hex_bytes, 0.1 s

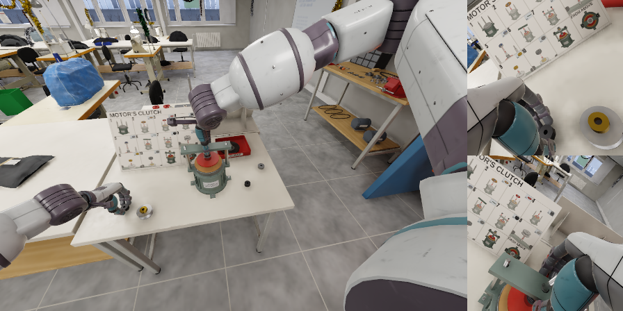R -110 405 493, -1 100 0, -18 0 98, 41, tips 21 26 153, 34 88 155, 9 88 154. L -461 606 340, 0 100 0, 18 0 -98, 23, tips 22 -36 154, 34 -79 155, 9 -79 155. Camera 631, 0 68 73, 100 0 0

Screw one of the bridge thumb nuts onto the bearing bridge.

80D8027688008008008917FF7BD7FD801839801800838801800800800800800800EF88008008007F57F17F58007ED7F5
